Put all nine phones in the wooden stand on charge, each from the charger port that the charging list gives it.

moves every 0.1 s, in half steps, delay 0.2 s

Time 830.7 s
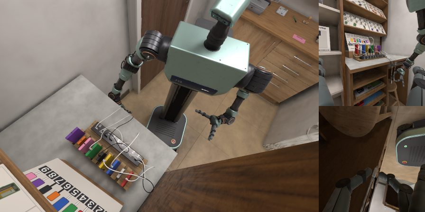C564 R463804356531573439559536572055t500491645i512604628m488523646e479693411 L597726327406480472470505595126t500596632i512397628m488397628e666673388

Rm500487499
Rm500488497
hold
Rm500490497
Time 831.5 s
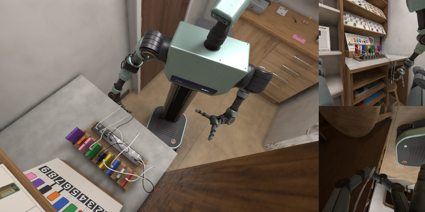C564 R463804356531573439560536572049t500489646i512604628m488505645e479693411 L597726327406480472470505595126t500596632i512397628m488397628e666673388

Rt500516492m500487492
hold
hold
Rt500500501m500498499
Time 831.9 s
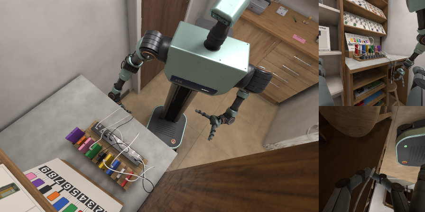C564 R463804356531573439560536572046t500491645i512604628m488505645e479693411 L597726327406480472470505595126t500596632i512397628m488397628e666673388

Rt500501500m500491494
Rt500503498m500487492
Rt500507496
Rt500509495
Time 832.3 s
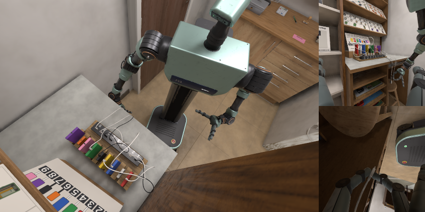C564 R463804356531573439560536572048t500490646i512604628m488506644e479693411 L597726327406480472470505595126t500596632i512397628m488397628e666673388

Rt500512494
Rt500513493m500488493
Rt500515492
hold
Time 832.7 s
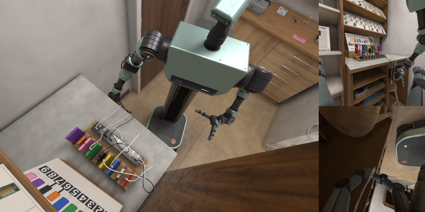C564 R463804356531573439560536572046t500491644i512604628m488506644e479693411 L597726327406480472470505595126t500596632i512397628m488397628e666673388

hold
hold
hold
R503486516498498501500
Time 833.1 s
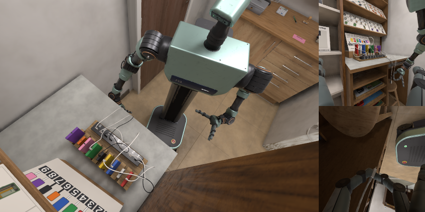C564 R463804356531573439560536572045t500493643i512604628m488508644e479693411 L597726327406480472470505595126t500596632i512397628m488397628e666673388

R506470532498492504500
R512454552495480507500
R519440570491470508500
R524434576487460506500
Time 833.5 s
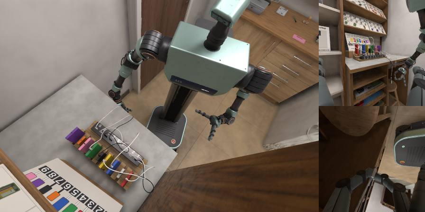C564 R464800361532573439555538574045t500494643i512604628m488508644e479690416 L597726327406480472470505595126t500596632i512397628m488397628e666673388

R524432576482452507500
R522428573477446506500
R519424567475444505500
R517418558472442500500
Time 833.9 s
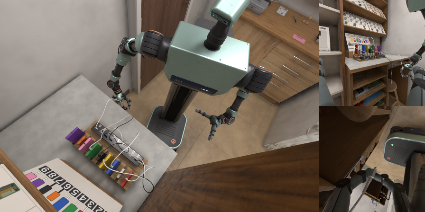C564 R469786378547569444527549583045t500494643i512604628m488508644e474678431 L597726327406480472470505595126t500596632i512397628m488397628e666673388

R514414551467440498500
R509410539466440494500
R507406528465440490500
R503406510469442484500
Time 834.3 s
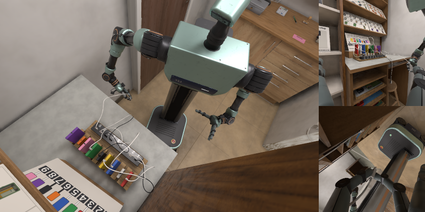C564 R473768391568559456491566574045t500494643i512604628m488508644e465664436 L597726327406480472470505595126t500596632i512397628m488397628e666673388

R499402498473440483500
R491404486482438481500
R484404477489436483500
R470412467498436491500
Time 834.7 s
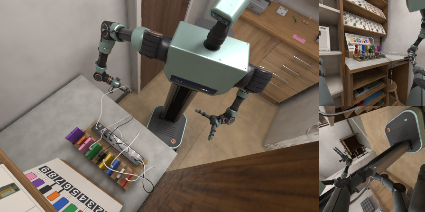C564 R474747393588543481471582549045t500494643i512604628m488508644e452653432 L597726327406480472470505595126t500596632i512397628m488397628e666673388

R461422462507436499500
R444430455512438514500
R432440453515444527500
R425448448515456540500
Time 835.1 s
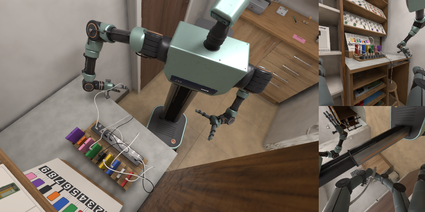C564 R467729387589539525454583532045t500494643i512604628m488508644e439645419 L597726327406480472470505595126t500596632i512397628m488397628e666673388

R424456443513468547500
R426458439509480552500
R429460434504492554500
R436458429501504554500
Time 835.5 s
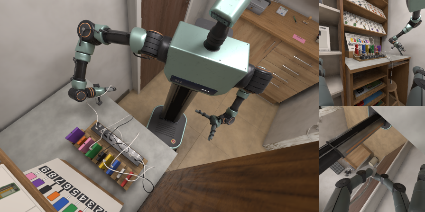C564 R450719376562558553424561521045t500494643i512604628m488508644e433639408 L597726327406480472470505595126t500596632i512397628m488397628e666673388

R442458424497514552500
R451460419491526549500
R461464415487536544500
R471464409482546538500
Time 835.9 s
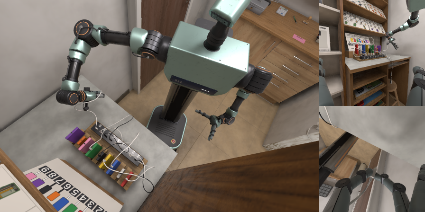C564 R435710360536578550407526526045t500494643i512604628m488508644e431636403 L597726327406480472470505595126t500596632i512397628m488397628e666673388

R482466406479554528500
R490468404477560516500
R499472402475562508500
R503470404476562499500
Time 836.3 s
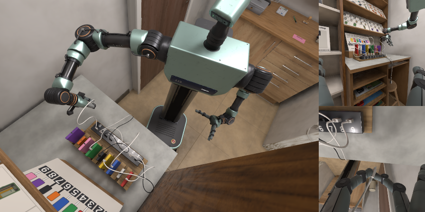C564 R428703340529592527419509557045t500494643i512604628m488508644e431641401 L597726327406480472470505595126t500596632i512397628m488397628e666673388

R506468404477562491500
R508466403479560484500
R506464404481558480500
R502464402481556474500
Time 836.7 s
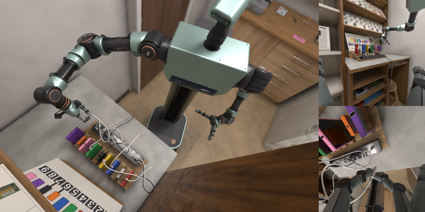C564 R429696318537593496453523585045t500494643i512604628m488508644e432648396 L597726327406480472470505595126t500596632i512397628m488397628e666673388

R498470403481552471500
R493494410487540475500
R493518420491528479500
R499536446495516488500
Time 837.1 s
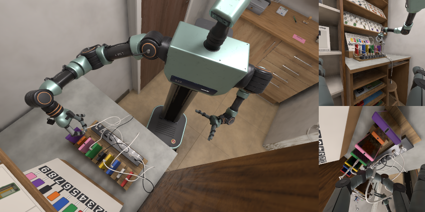C564 R428690296547582467495539592045t500494643i512604628m488508644e435658386 L597726327406480472470505595126t500596632i512397628m488397628e666673388

R501540479
R502526496
R501508504500500500500
hold
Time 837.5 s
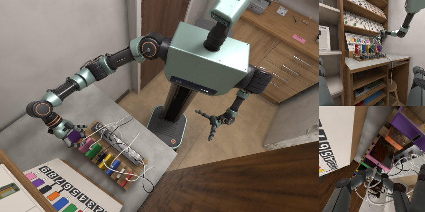C564 R428697286550577460508542591045t500494643i512604628m488508644e440667376 L597726327406480472470505595126t500596632i512397628m488397628e666673388

hold
R503498500
hold
hold
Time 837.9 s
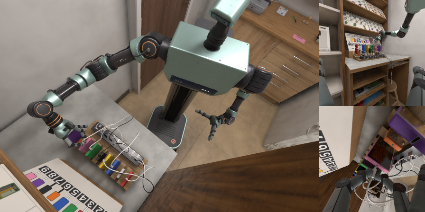C564 R428697286550577460508542591045t500494643i512604628m488508644e440667375 L597726327406480472470505595126t500596632i512397628m488397628e666673388

R503496503
hold
hold
hold
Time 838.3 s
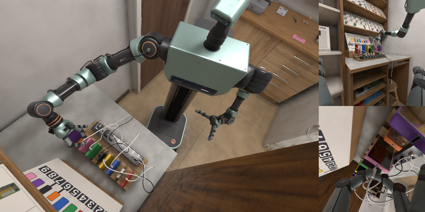C564 R428697286550577460508542591045t500494643i512604628m488508644e440667376 L597726327406480472470505595126t500596632i512397628m488397628e666673388

hold
R501498502502498499500
R501500502503494495500
R502500499505494493500
R502500499505494493500
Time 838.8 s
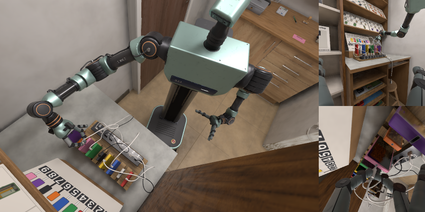C564 R428697287551577461507541591045t500494643i512604628m488508644e440667375 L597726327406480472470505595126t500596632i512397628m488397628e666673388

R503500500503494495500
R503500500503494495500
R501500502503496497500
R501502502
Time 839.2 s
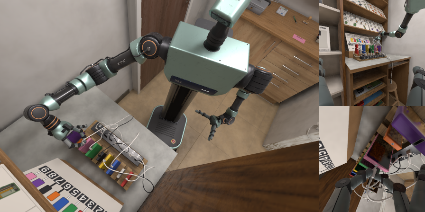C564 R428698286557575466505538592045t500494643i512604628m488508644e441668369 L597726327406480472470505595126t500596632i512397628m488397628e666673388

R501506502
R501508502
R504508502
R504508502
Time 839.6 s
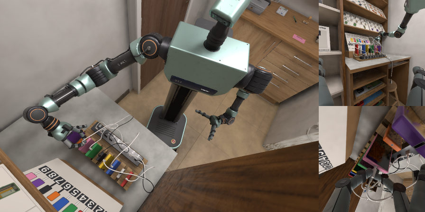C564 R428699286558575468504537593045t500494643i512604628m488508644e442668367 L597726327406480472470505595126t500596632i512397628m488397628e666673388

R501508502
R501510502t500498502
R501512502t500499502
R501514502t500501500
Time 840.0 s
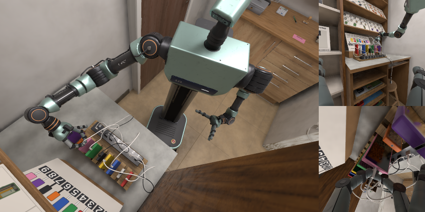C564 R428700286558575468504537593045t500494643i512604628m488508644e442668367 L597726327406480472470505595126t500596632i512397628m488397628e666673388

R500512500t500509496
R500512500t500513494
Rt500516492
R499510498
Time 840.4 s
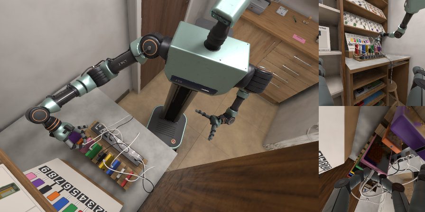C564 R428701287558575468504537593048t500488646i512604628m488503642e443669367 L597726327406480472470505595126t500596632i512397628m488397628e666673388

hold
hold
R500504503
R500500503
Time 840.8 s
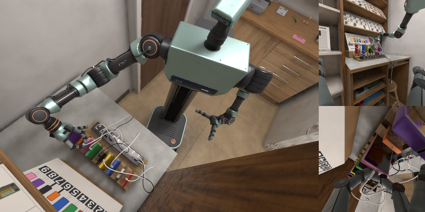C564 R428701286558575468504537593046t500490645i512604628m488504642e443669367 L597726327406480472470505595126t500596632i512397628m488397628e666673388

R498498501
hold
R501500502
hold
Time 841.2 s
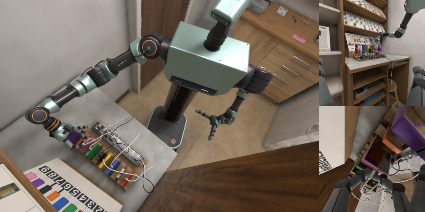C564 R428701286558575468504537593046t500491644i512604628m488505642e443669367 L597726327406480472470505595126t500596632i512397628m488397628e666673388

hold
R500500503
R499500506
hold
hold
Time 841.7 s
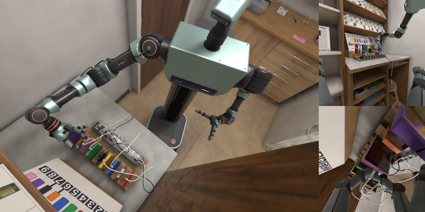C564 R428701286558575468504537593046t500491644i512604628m488505642e442669367 L597726327406480472470505595126t500596632i512397628m488397628e666673388

hold
hold
R497500505
R494500508
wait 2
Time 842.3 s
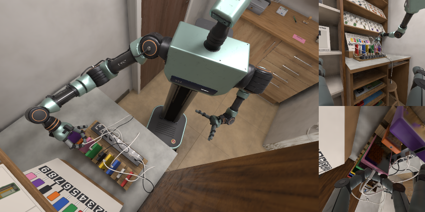C564 R428701287558575468504537593046t500491644i512604628m488505642e442669368 L597726327406480472470505595126t500596632i512397628m488397628e666673388

hold
hold
hold
hold
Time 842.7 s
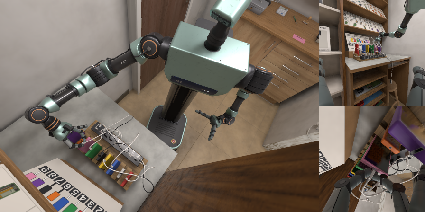C564 R427701287558575468504537593046t500491644i512604628m488505642e442668368 L597726327406480472470505595126t500596632i512397628m488397628e666673388

hold
hold
R495500507
R494500508
R494500508
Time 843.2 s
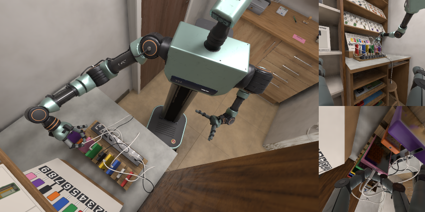C564 R427701287558575468504537593046t500491645i512604628m488505642e442668368 L597726327406480472470505595126t500596632i512397628m488397628e666673388

hold
hold
hold
hold
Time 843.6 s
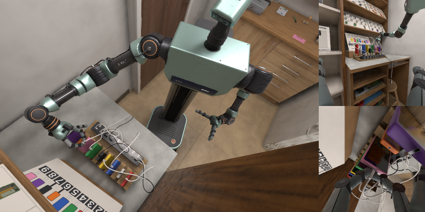C564 R427701287558575468504537593047t500491645i512604628m488505642e442668368 L597726327406480472470505595126t500596632i512397628m488397628e666673388

hold
R495502507
R494502508
hold
hold
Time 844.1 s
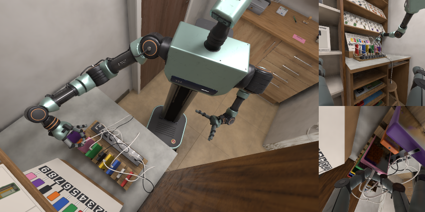C564 R427701287558575468504537593047t500490645i512604628m488505642e442668368 L597726327406480472470505595126t500596632i512397628m488397628e666673388

hold
hold
R498502504
R501502502
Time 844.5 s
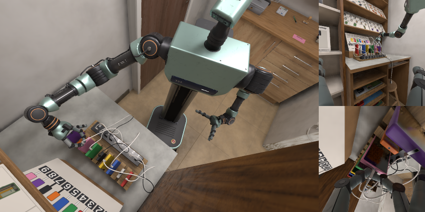C564 R427701288558575467504537593047t500490645i512604628m488505642e442668368 L597726327406480472470505595126t500596632i512397628m488397628e666673388

R503502500
R503502500
hold
R501500502
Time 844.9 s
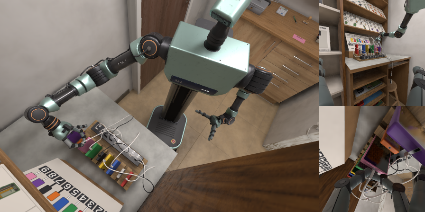C564 R427701287558575468504537593047t500491645i512604628m488505642e442668368 L597726327406480472471505595126t500596632i512397628m488397628e666673388

hold
hold
R501500504500502500500
R501500504500504500500
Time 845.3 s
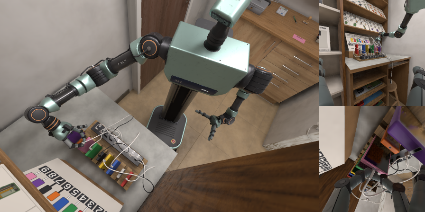C564 R427701287558575468504537593047t500491645i512604628m488505642e442668368 L597726327406480472470505595126t500596632i512397628m488397628e666673388

R501500504500504500500
R500500503500504500500
R498500504500506500500
R499500506501506502500
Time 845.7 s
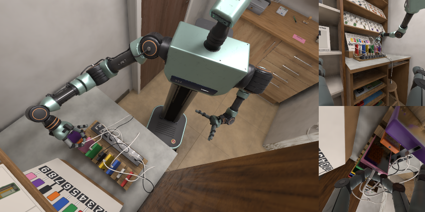C564 R427701287557575466506537593047t500491645i512604628m488505642e442668369 L597726327406480472470505595126t500596632i512397628m488397628e666673388

R499500506501504502500
R500502503500504500500
R500504503
R498506504
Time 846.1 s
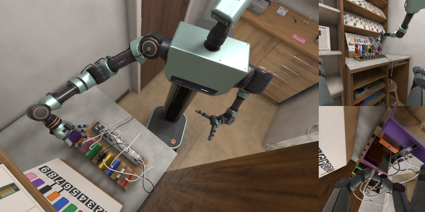C564 R427701287555575464510537592047t500491645i512604628m488505642e441668372 L597726327406480472470505595126t500596632i512397628m488397628e666673388

R498508504
R500510503
R498512504
R498514504
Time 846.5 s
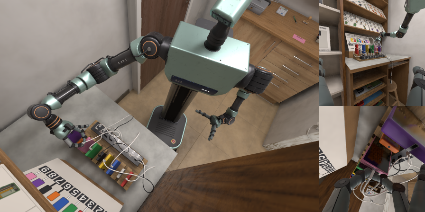C564 R427701287555575463510537592047t500490645i512604628m488505642e441668372 L597726327406480472470505595126t500596632i512397628m488397628e666673388

R498516504
R497516505
R497518505
R497520505
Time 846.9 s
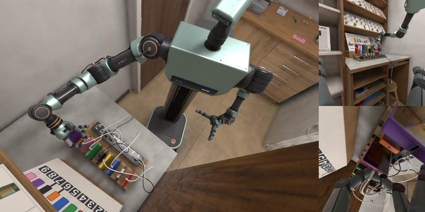C564 R428702287555575463510538592046t500490645i512604628m488504642e442669372 L597726327406480472470505595126t500596632i512397628m488397628e666673388

Rt500504499
Rt500509497
Rt500514494
R496516501t500521490
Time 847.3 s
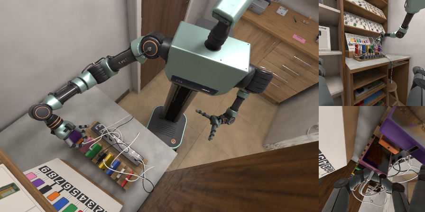C564 R428702288555575463510538592048t500488645i512604628m488502641e442669372 L597726327406480472470505595126t500596632i512397628m488397628e666673388

R496512501t500523489
R497508503t500523489
hold
R497510505
hold
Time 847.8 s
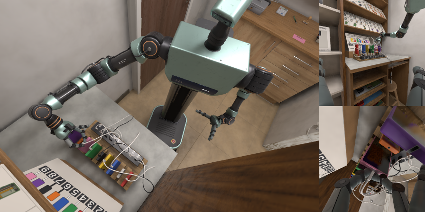C564 R428702287555575463510538592046t500491645i512604628m488504642e442669372 L597726327406480472470505595126t500596632i512397628m488397628e666673388

hold
R498506504
R500502503
R501500502
R501498502
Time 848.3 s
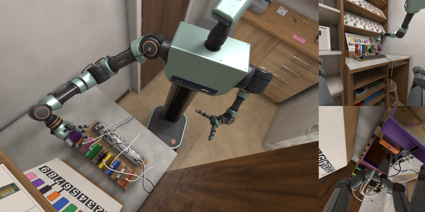C564 R428702287555575463510538592046t500491645i512604628m488505642e442669372 L597726327406480472470505595126t500596632i512397628m488397628e666673388

R503498503
hold
hold
hold
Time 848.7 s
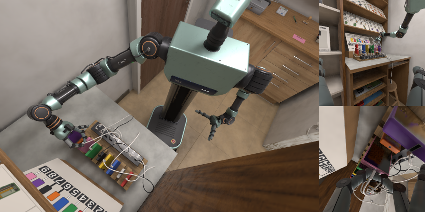C564 R428701287555575464511537592045t500493645i512604628m488507642e442669372 L597726327406480472470505595126t500596632i512397628m488397628e666673388

Rt500499499m500499500
Rt500500497
hold
Rt500505496
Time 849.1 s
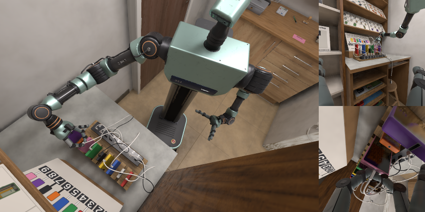C564 R428701287555575464510537592047t500491645i512604628m488507643e442669372 L597726327406480472471505595126t500596632i512397628m488397628e666673388

Rt500510494
Rt500514493
hold
hold
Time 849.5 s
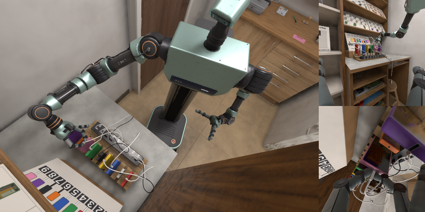C564 R428701287555575464510537592047t500492642i512604628m488508643e442669372 L597726327406480472470505595126t500596632i512397628m488397628e666673388

Rt500499503m500494498
Rt500499504m500491497
Rt500500503m500488495
Rt500504500m500487494
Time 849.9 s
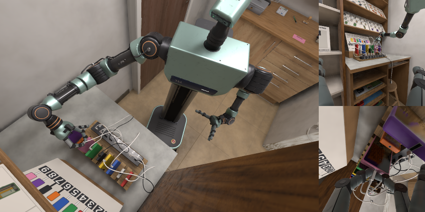C564 R428701287555575464510537592047t500492644i512604628m488509644e442669372 L597726327406480472470505595126t500596632i512397628m488397628e666673388

Rt500509495m500487494
Rt500507495m500488493
hold
R501498502
